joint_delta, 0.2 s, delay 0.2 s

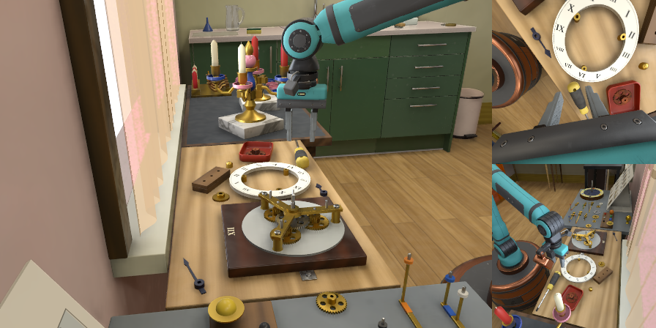R joints 3 3 108 1 69 83, 664 -28 93, 0 1 -100, 100 7 0, 43. Camera 548 897 417, 24 -89 -39, -97 -25 -3

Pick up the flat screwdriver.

R529502515493482380500
